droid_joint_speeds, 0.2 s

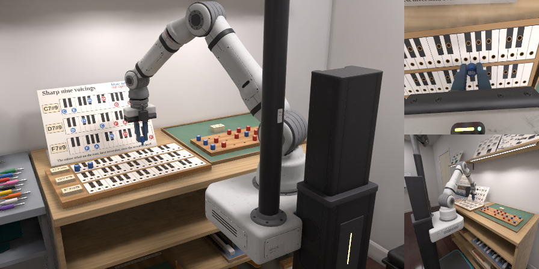R joints -25 35 95 0 50 24, 575 239 96, -1 -1 -100, 2 -100 1, 17. Torso joints 495. Base. Camera -757 701 586, 83 -45 -33, -48 -88 -2

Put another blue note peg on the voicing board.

[-0.30, 0.33, -0.60, 0.00, 0.27, 0.30, 1.00, 0.000, 0.000, 0.000, 0.00]
